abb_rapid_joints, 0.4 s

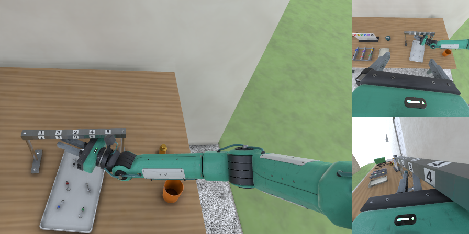R joints 29 26 -50 58 -123 -29 -14, 774 -244 120, 96 26 9, 26 -97 0, 14. L joints 46 34 -34 125 -121 80 2, 566 88 459, 49 -60 -63, -83 -54 -14, 110. Torso joints 837. Camera 327 65 902, 21 -61 -77, -85 -50 16
T_ROB_R: MoveAbsJ [29.0,25.9,-49.5,57.7,-122.9,-29.4,-13.8], vmax, fine, tool0;
T_ROB_R: g_MoveTo 13.9;
T_ROB_L: MoveAbsJ [46.4,34.5,-34.0,124.8,-120.7,80.0,1.6], vmax, fine, tool0;
T_ROB_L: g_MoveTo 110.0;
Set_torso [836.9];

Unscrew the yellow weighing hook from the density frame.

T_ROB_R: MoveAbsJ [29.3,25.7,-50.0,57.0,-123.3,-30.2,-13.3], vmax, fine, tool0;
T_ROB_R: g_MoveTo 0.0;
